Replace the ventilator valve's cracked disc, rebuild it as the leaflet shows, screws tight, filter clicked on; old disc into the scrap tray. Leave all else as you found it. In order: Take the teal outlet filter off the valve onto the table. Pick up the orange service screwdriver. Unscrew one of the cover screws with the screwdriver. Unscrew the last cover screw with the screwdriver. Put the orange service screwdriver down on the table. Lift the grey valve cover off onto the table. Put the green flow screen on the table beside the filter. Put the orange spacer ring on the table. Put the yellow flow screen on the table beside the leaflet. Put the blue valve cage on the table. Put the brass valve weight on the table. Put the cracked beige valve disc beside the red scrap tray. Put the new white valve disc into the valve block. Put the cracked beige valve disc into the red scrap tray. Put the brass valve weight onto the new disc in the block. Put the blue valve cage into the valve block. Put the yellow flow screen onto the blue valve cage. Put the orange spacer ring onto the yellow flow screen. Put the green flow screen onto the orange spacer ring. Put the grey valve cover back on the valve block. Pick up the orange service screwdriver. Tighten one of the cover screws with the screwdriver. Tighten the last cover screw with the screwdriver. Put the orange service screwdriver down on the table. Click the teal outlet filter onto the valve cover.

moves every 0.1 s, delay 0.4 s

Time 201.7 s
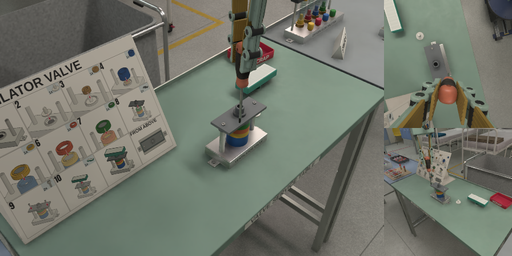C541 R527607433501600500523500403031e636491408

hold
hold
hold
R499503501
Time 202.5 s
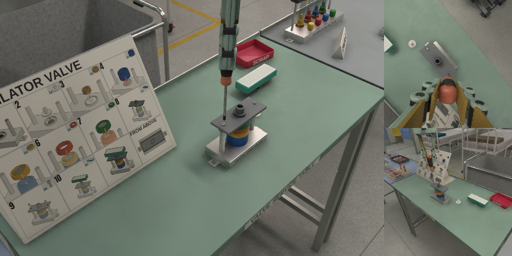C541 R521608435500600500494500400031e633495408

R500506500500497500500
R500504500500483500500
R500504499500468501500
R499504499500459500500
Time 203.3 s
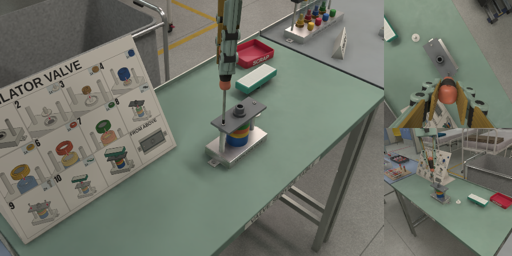C541 R521611435500600500524500403031e632496409

R500503499500457500500
R500503499500457500500
R501503499500457500500
R501503499500456500500
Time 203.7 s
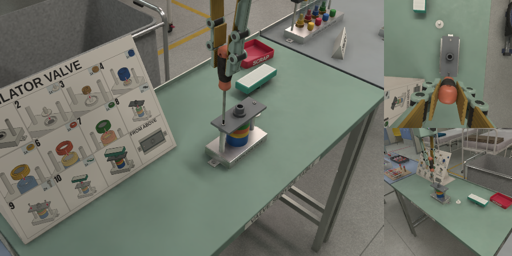C541 R521611434500600500575500434031e632496409

R502503499500456500500
R501503499500457500500
R501503499500457500500
R501503500500457500500
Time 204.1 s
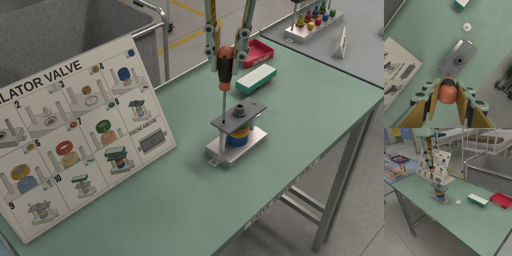C541 R521611434500600500599500490031e632496408

R501503500500457500500
R501503500500457500500
R501503501501457500500
R501503501501457500500
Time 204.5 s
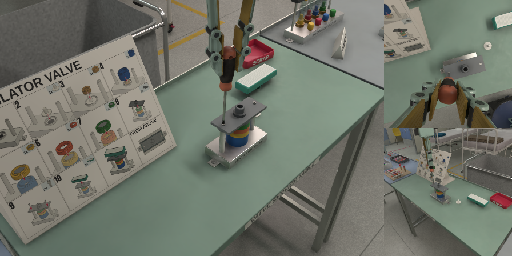C541 R522611434500600500587500549031e633495408

R501503501500456500500
R501503502500457500500
R501503502500457500500
R501503501501457500500
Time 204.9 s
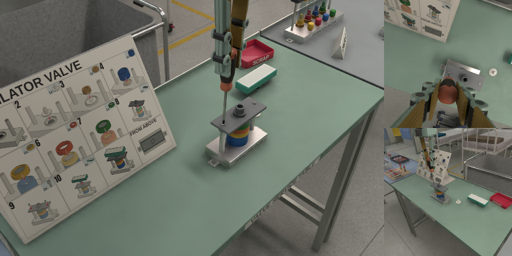C541 R523611434500600500543500590031e633494408

R500503501501457500500
R500503501501457500500
R500503502500457500500
R499503502500457500500
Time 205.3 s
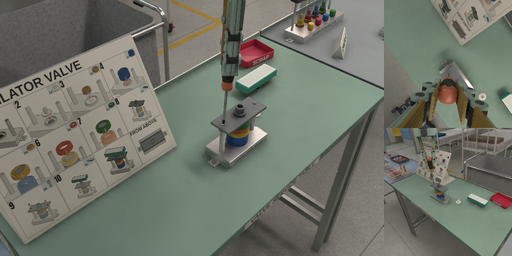C541 R523611434500600499483501599031e634494409

R500503502500457501500
R499503501501457500500
R498503501501457500500
R499503501501457500500
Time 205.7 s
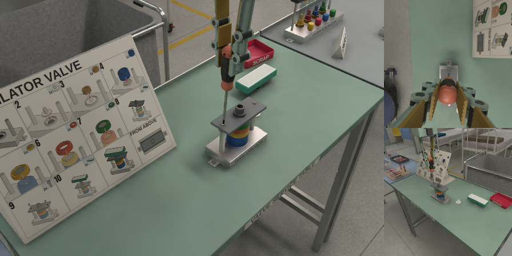C541 R523611435500600499429501571031e633494409

R499503502500457500500
R498503501500456500500
R498503501500456500500
R498503500501457500500
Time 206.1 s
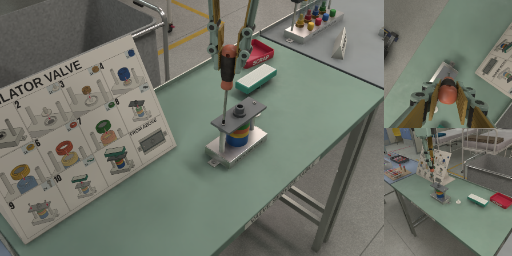C541 R523611435500600500401500517031e633495409

R499503500501457501500
R499503500500457501500
R499503500500462501500
R498503500500477500500
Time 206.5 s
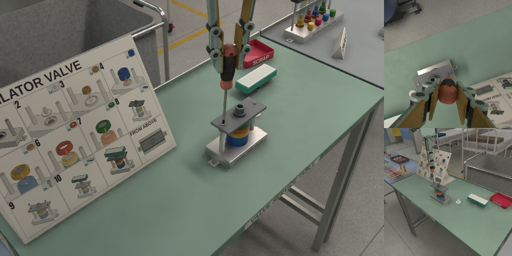C541 R522611436500600500410500457031e632496409

hold
hold
hold
R500499500
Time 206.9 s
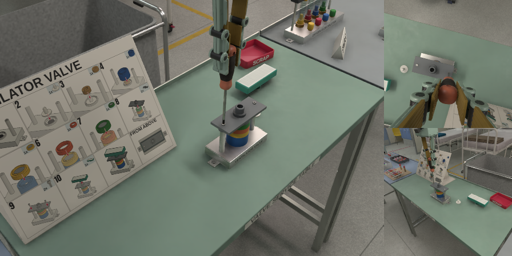C541 R522611436500600499446499416031e632496410

R500495500500503500500
R500494500500517501500
R500496499501533501500
R500499499500542500500
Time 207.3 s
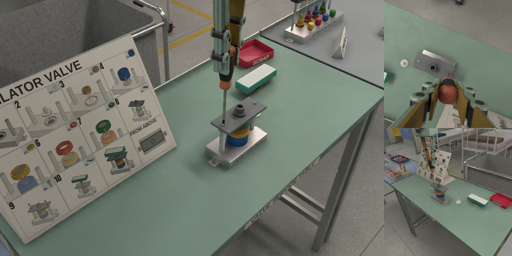C541 R521611436500600500449500414031e632496409

R500500499500543499500
R500500500500543500500
R500500500500543500500
R500499500500543500500
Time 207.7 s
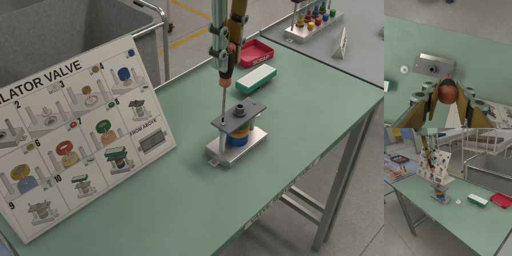C541 R521609436499600500425500434031e633495409

R500500500500543500500
R500500499500542500500
R500500499500543500500
R500499500500543500500
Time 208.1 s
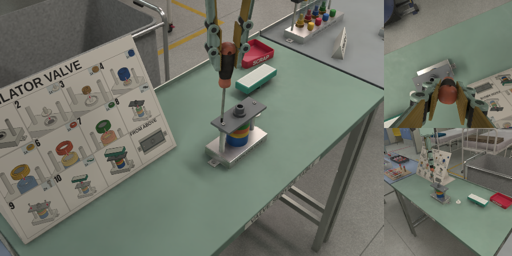C541 R521609436500600500400500490031e633495409

R500500500500543500500
R500500500500543500500
R500500499500543500500
R500500499500543500500
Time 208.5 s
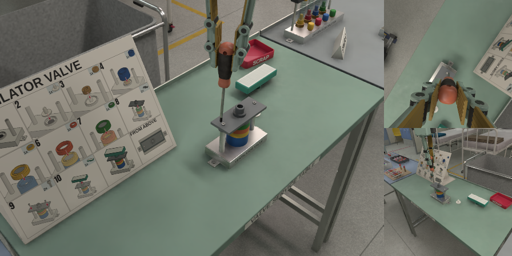C541 R521609435500600500413500550031e633495409

R500500500500543500500
R499500500500543500500
R499499500499543500500
R500499499500543500500
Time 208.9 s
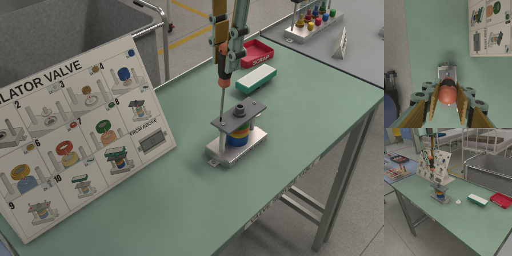C541 R521609435500600500458500591031e633495409

R500500500500543500500
R500500499500543500500
R500500500500543500500
R500499500500543500500
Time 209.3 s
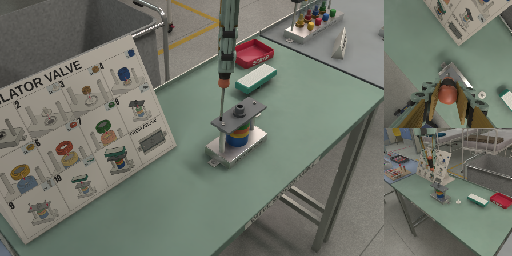C541 R521609435500600500519500598031e632496409

R499500500500543500500
R499500500500543500500
R500500499500543500500
R500499499500543500500
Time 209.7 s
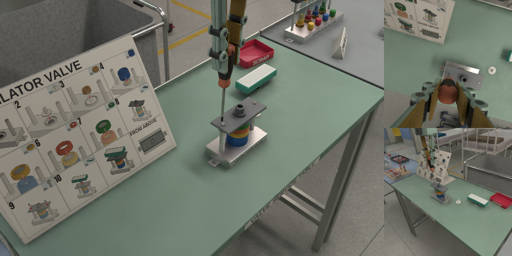C541 R521609435500600500573500569031e632496409

R500500499500543501500
R500500500500543500500
R500500500500543500500
R500500500500542500500
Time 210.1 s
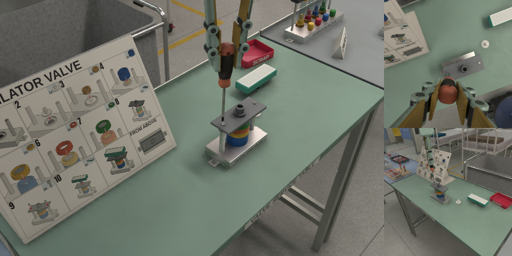C541 R521609435500600500599500513031e632496409

R500503500500529500500
R500506500
R500507499500489500500
R501504499500470500500
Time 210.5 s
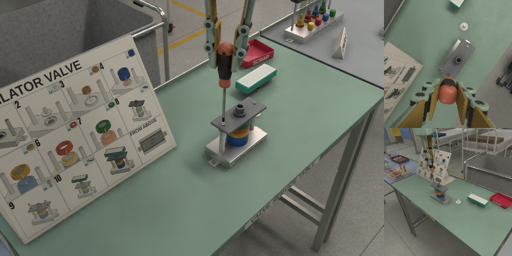C541 R521610435500600500588500453031e632496409

R501503499500459500500
R501503499500456500500
R501503499500456500500
R501503499500456500500
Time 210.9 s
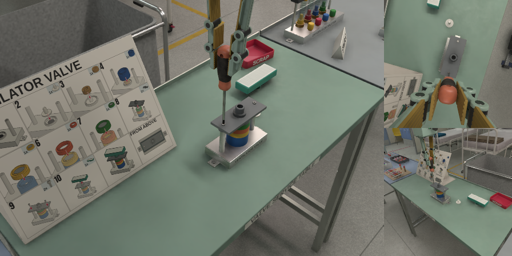C541 R521611434500600500585500448031e632496409

R501503499500456500500
R501503500500456500500
R502503500500456500500
R501503500500456500500
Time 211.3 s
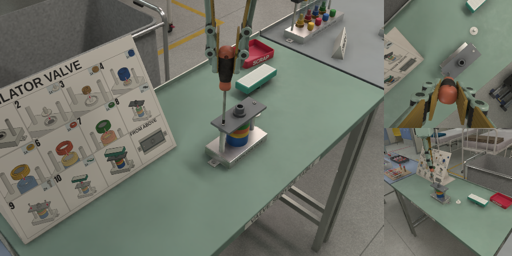C541 R522611434500600500600500507031e633495408

R501503500500456500500
R501503501501456500500
R501503501500456500500
R500503501500456500500
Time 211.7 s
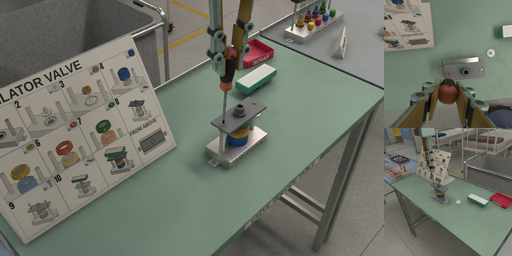C541 R522611434500600500577501563031e633495408

R501503501500456500500
R501503501501456500500
R500503502501455500500
R500503502500456500500
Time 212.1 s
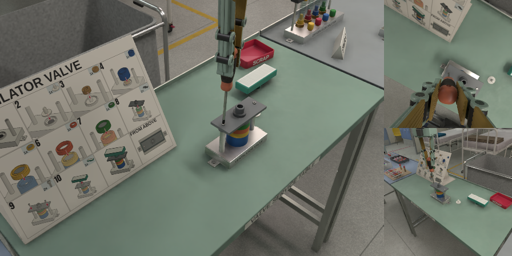C541 R523611434500600499526501597031e633495409

R500503502500456500500
R500503502501456500500
R500503501501456500500
R499503501501456500500
